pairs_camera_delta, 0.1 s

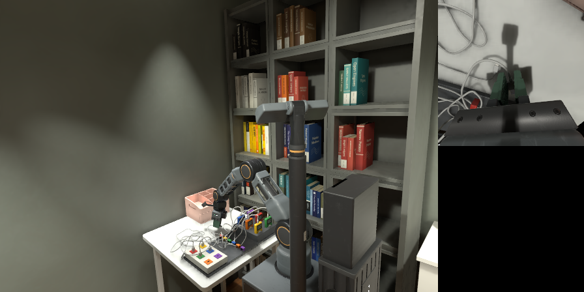R -12 461 1463, -12 96 26, 30 -21 93, 15. Base. Camera 762, -6 -98 -18

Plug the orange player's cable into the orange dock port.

position x=+11 y=+9 z=-21 rotation rx=+4.1 ry=+19.9 rz=+9.5 grip=-15 | base forward=+0 left=+0 turn_left=+0.0
